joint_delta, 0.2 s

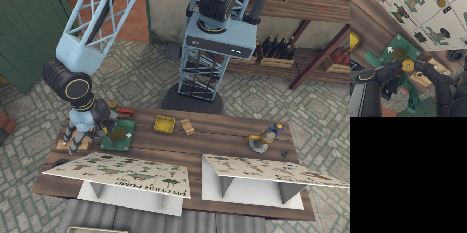R joints 17 41 -7 87 6 51 15, 753 -286 179, 0 -1 -100, 75 -66 1, 22, tips 0 -25 175, 30 120 161, 0 21 177, -30 119 161. Torso joints 530. Base. Camera 964 27 780, -50 -10 -86, -27 96 5

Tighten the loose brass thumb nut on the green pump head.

R491500485500512502549485t500527488i500492506m500462480r500492506 B500500500
